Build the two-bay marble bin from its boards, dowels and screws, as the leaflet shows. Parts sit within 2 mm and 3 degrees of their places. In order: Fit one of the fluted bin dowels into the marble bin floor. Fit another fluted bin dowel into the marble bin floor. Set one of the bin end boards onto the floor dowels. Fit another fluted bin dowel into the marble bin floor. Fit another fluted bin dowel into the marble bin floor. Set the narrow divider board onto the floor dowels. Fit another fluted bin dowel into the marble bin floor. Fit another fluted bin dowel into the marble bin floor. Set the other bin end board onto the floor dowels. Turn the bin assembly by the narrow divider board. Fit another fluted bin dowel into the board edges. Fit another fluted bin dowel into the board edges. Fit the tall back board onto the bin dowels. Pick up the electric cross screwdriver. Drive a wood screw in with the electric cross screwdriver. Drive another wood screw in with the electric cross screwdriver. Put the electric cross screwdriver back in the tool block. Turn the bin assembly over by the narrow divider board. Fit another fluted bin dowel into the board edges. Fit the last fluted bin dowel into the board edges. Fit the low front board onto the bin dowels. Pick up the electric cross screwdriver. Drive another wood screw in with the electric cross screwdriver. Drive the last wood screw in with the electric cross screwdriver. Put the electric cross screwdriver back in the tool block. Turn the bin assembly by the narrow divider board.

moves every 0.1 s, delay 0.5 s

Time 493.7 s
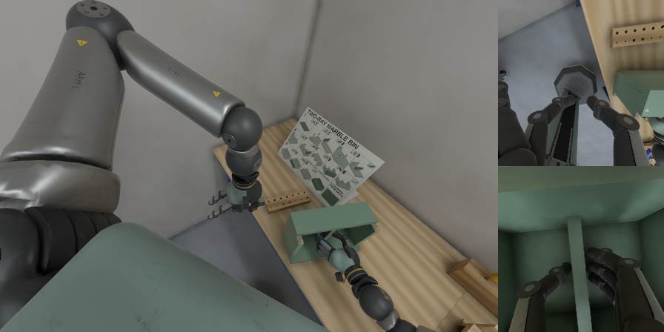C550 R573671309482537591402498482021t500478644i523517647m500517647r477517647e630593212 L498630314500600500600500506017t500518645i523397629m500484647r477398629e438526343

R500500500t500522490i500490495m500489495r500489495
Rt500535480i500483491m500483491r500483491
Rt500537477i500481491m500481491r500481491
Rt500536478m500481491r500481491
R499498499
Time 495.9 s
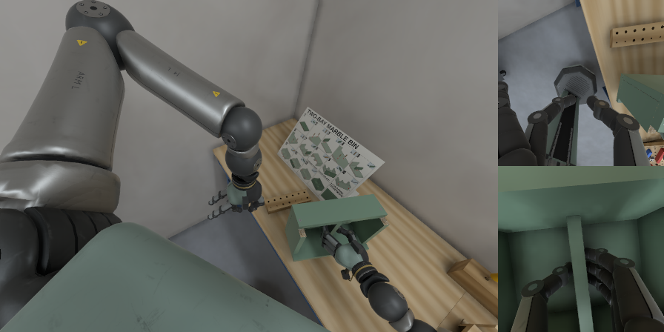C550 R573658309482538591402498482012t500482644i523511646m500512646r477512646e633586208 L498630314500600500600500506017t500518645i523397629m500484647r477398629e438526342

B500500505
B500500505
B500500505
B500500505
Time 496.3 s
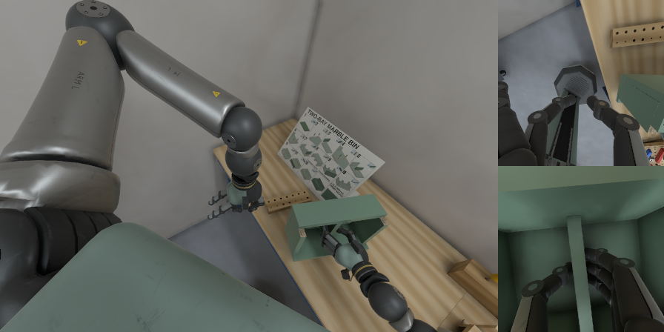C550 R573658309482538591402498482012t500482644i523511646m500512646r477512646e633586208 L498630314500600500600500506017t500518645i523397629m500484647r477398629e438526342

B500500506
B500500507
B500500508
B500500508
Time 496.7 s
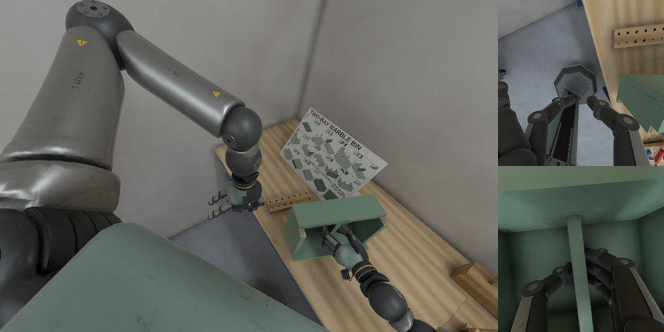C550 R573658309482538591402498482012t500482644i523511646m500512646r477512646e633586208 L498630314500600500600500506017t500518645i523397629m500484647r477398629e438526342

R499496498502500499500 B500500508
B500500508
R498496498501500500500 B500500508
B500500509
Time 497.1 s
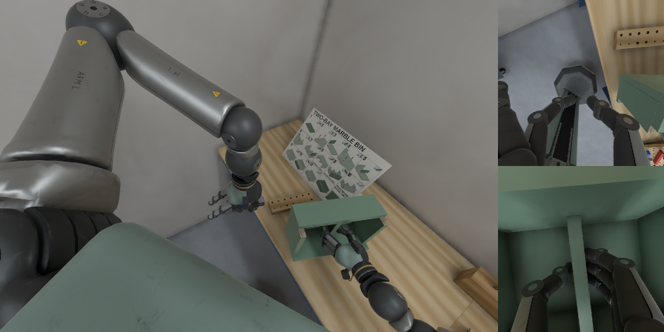C550 R573658309482538591402498482012t500483644i523511646m500512646r477512646e633586208 L498630314500600500600500506017t500518645i523397629m500484647r477398629e438526342

B500500509
R499496499 B500500509
B500500509
Rt500535480r500479489 B500500509
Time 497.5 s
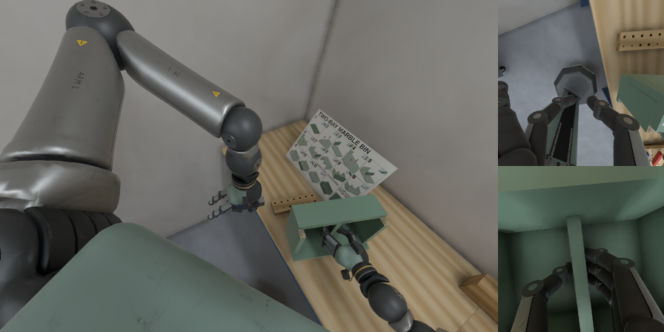C550 R573658308483537591402498482012t500483644i523511646m500512646r477512646e633586208 L498630314500600500600500506017t500518645i523397629m500484647r477398629e438526342

B500500508
B500500508
B500500508
B500500508
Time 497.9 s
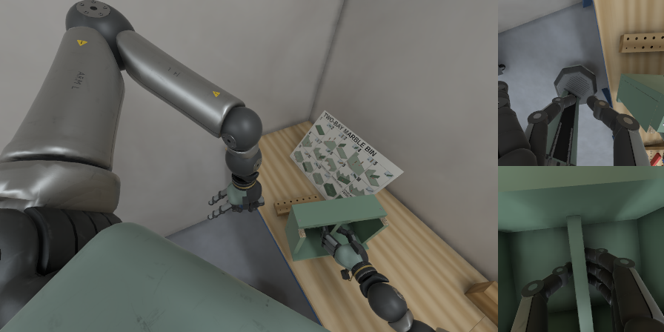C550 R573658309483537591402498482012t500483644i523511646m500512646r477512646e633586208 L498630314500600500600500506017t500518645i523397629m500484647r477398629e438526342

B500500507
B500500507
B500500506
B500500505
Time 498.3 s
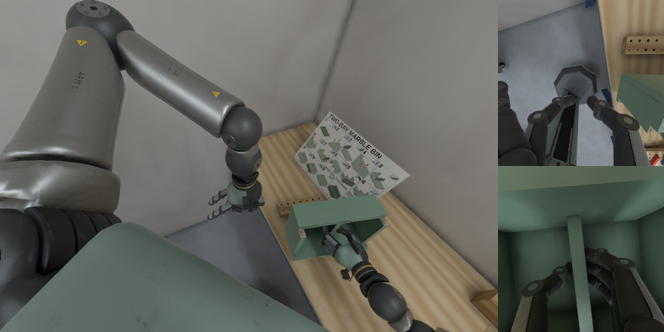C550 R573658309483537591402498482012t500482644i523511646m500512646r477512646e633586209 L498630314500600500600500506017t500518645i523397629m500484647r477398629e438526342

B500500505
B500500504
B500500504
hold
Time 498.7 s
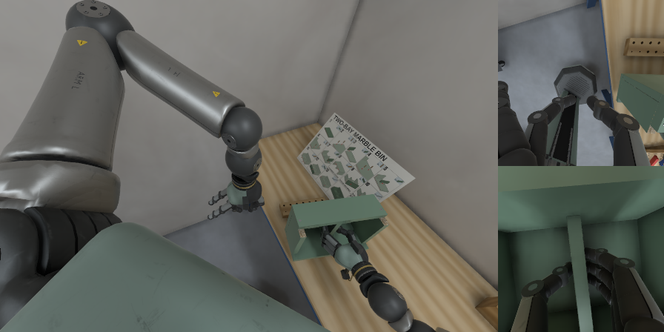C550 R573658309483537591402498482012t500482644i523511646m500512646r477512646e633586208 L498630314500600500600500506017t500518645i523397629m500484647r477398629e438526342

B500500502
hold
hold
hold
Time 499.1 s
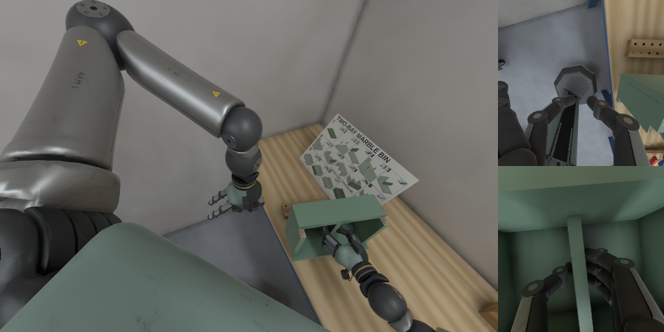C550 R573658309483537591402498482012t500482644i523511646m500512646r477512646e633586208 L498630314500600500600500506017t500518645i523397629m500484647r477398629e438526342

R501493492499499494500
R503489485497498487500
R506486482495497482500
R508485482494495478500
R509486484493494477500
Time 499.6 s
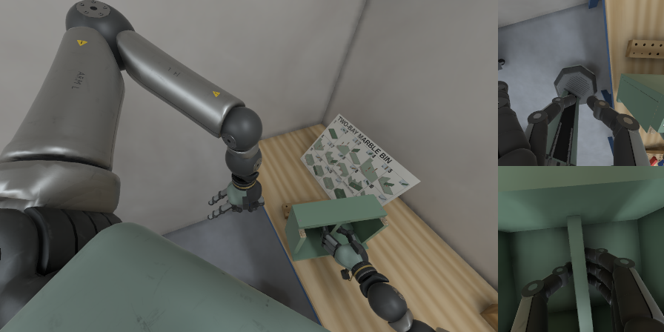C550 R573658309483537591402498482012t500482644i523511646m500512646r477512646e633586208 L498630314500600500600500506017t500518645i523397629m500484647r477398629e438526342

R508487486492493478500
R508486488491493478500
R508486489491492478500
R508487490491491479500e505479498
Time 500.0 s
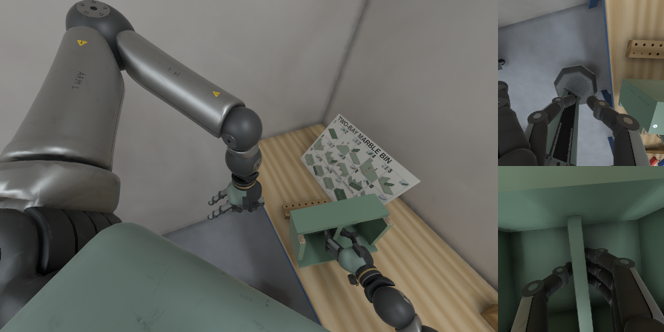C550 R575655303488547588404516478012t500483644i523512646m500512646r477512646e636580203 L498630314500600500600500506017t500518645i523397629m500484647r477398629e438526342

R508488490490490480500e504480502
R509491491489490480500t500533481m500478489r500477488
R510494491489490481500
R509499491489489482500t500534479m500479491r500479491
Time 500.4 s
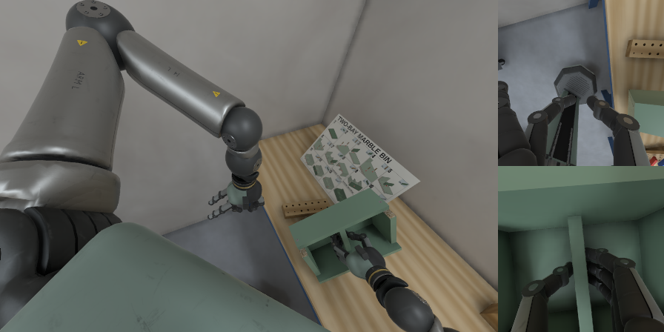C550 R579652298496559580414539467011t500483644i523512646m500512646r477512646e637574200 L498630314500600500600500506017t500518645i523397629m500484647r477398629e438526342

R507503492488488482500
R505507494487488482500
R505508496486488483500
R504509497486488484500e490492564
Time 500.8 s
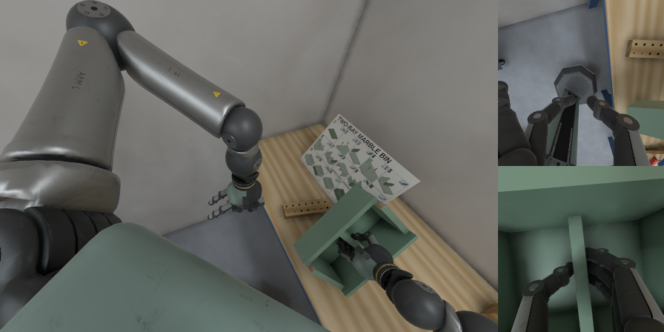C550 R583649294506573568438556445012t500484644i523512646m500513646r477513646e639565202 L498630314500600500600500506017t500518645i523397629m500484647r477398629e438526343

R504510498485488484500e485494564
R503511498485487485500e482495558
R502510498485487486500e478497551
R502512497483486487500e478499546
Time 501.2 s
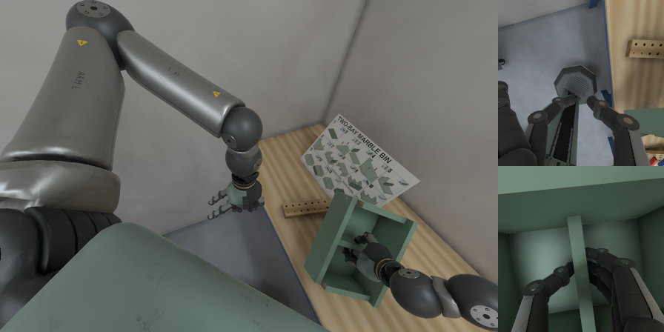C550 R586653291515582555465556425012t500484644i523513646m500513647r477514647e639562219 L498630314500600500600500506017t500518645i523397629m500484647r477398629e438526343

R500511499483486488500e476499542
R500514499483486489500e477504535
R499514500483485490500e475497536
R499516499484486492500e473494535
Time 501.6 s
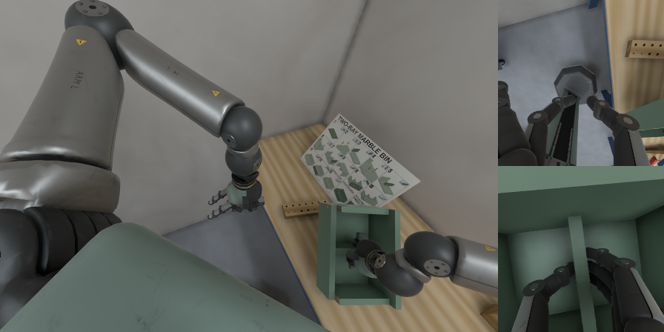C550 R588658290523589539492542410012t500485644i523513647m500514647r477514647e633560242 L498629314500600500600500506017t500518645i523397629m500484647r477398629e437525342

R499514500486488494500
R498512499490492496500
R498507498495496498500
R499502498
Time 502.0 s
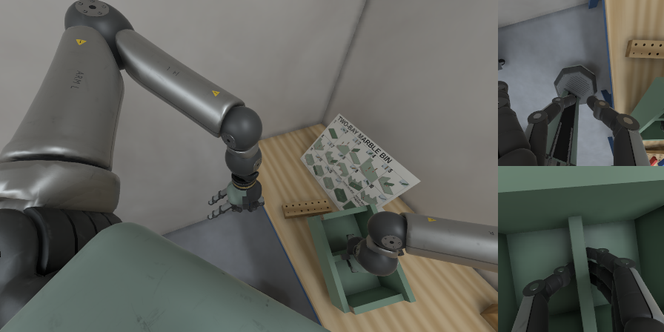C550 R589667290532592521518516403011t500484644i523513647m500513647r477514647e623562259 L498630314500600500600500506017t500518645i523397629m500484647r477398629e438526342

hold
hold
hold
hold
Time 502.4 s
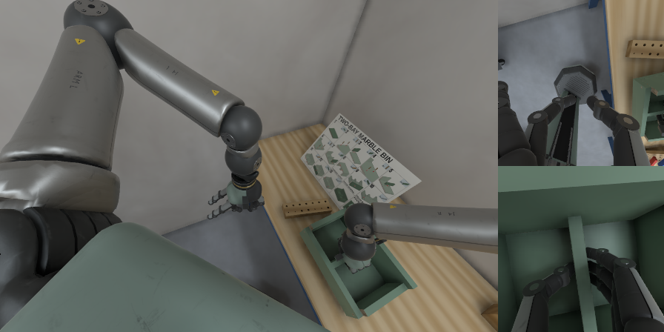C550 R589673290536593510533497406011t500484644i523513647m500513647r477514647e617562266 L498629314500600500600500506017t500518645i523397629m500484647r477398629e438525342

hold
hold
R499493498
hold
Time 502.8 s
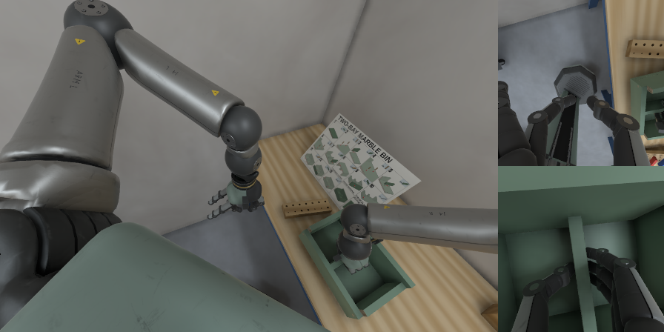C550 R589675290537593509534496406011t500484644i523513647m500513647r477514647e616563267 L498629314500600500600500506017t500518645i523397629m500484647r477398629e437525342

R498494499
hold
hold
hold
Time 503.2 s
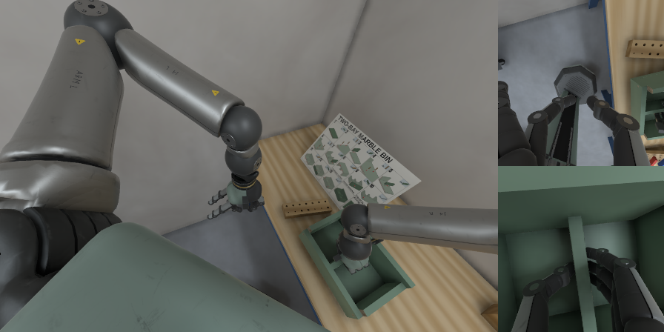C550 R589675290537593509534496406011t500484644i523513647m500513647r477514647e616563266 L498629314500600500600500506017t500518645i523397629m500484647r477398629e437525342

R498498500499502499500
R498500500497503498500
R497501501497503498500
R497500501497503498500
R498498500
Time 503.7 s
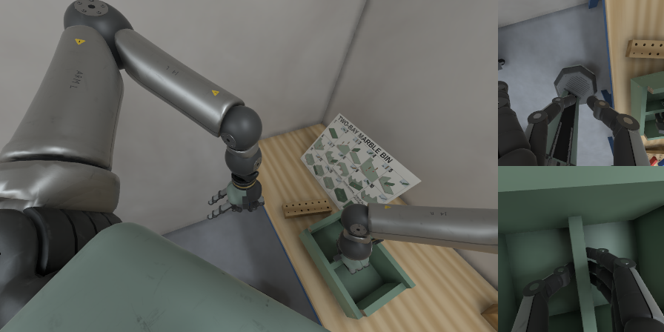C550 R589675290537593509534496406011t500484644i523513647m500513647r477514647e616563267 L498629314500600500600500506017t500518645i523397629m500484647r477398629e437525342

R499497499
hold
hold
R498494499500500500500
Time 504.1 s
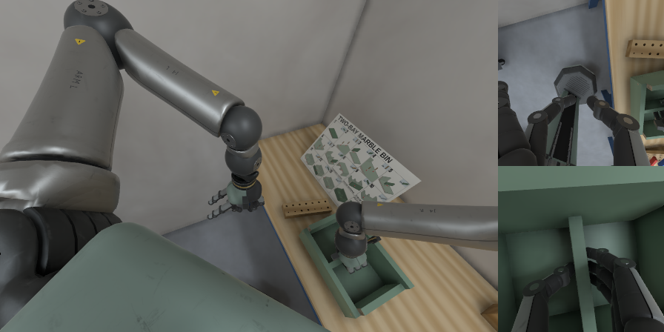C550 R589677290538592504530492405011t500484644i523513647m500513647r477514647e613565269 L498629314500600500600500506017t500518645i523397629m500484647r477398629e437525342

hold
hold
hold
R499496499
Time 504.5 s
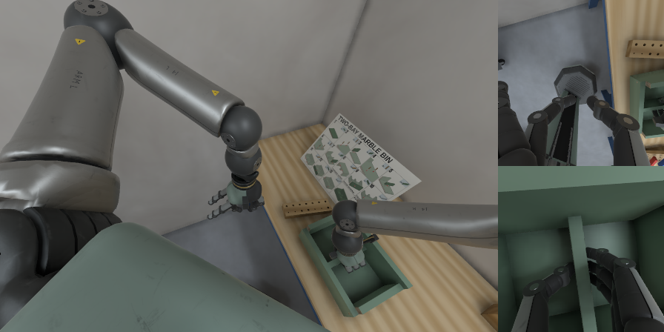C550 R589678290539592502529490405011t500484644i523513647m500513647r477514647e612566270 L498629314500600500600500506017t500518645i523397629m500484647r477398629e437525342

R499498499
R499499499
R498499499
R498499499
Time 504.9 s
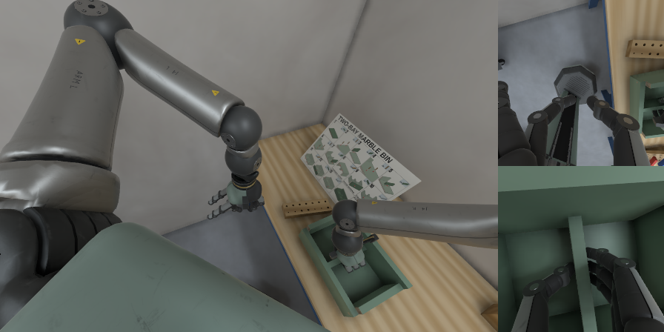C550 R589678290539592502529490405011t500484644i523513647m500513647r477514647e612566270 L498629314500600500600500506017t500518645i523397629m500484647r477398629e438525342

R498500499
R498502499
R499495499
hold
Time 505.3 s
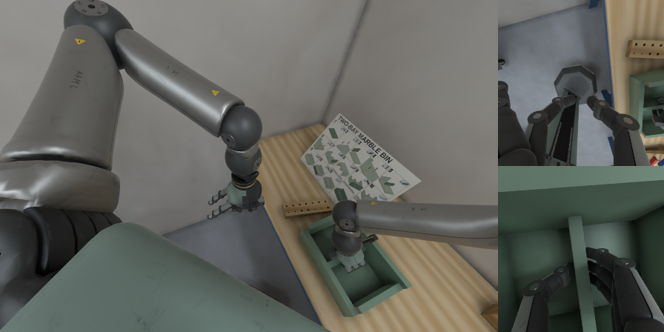C550 R589679291539592502529490405011t500484644i523513647m500513647r477514647e612567270 L498629314500600500600500506017t500518645i523397629m500484647r477398629e437525342

hold
R499495499
hold
hold
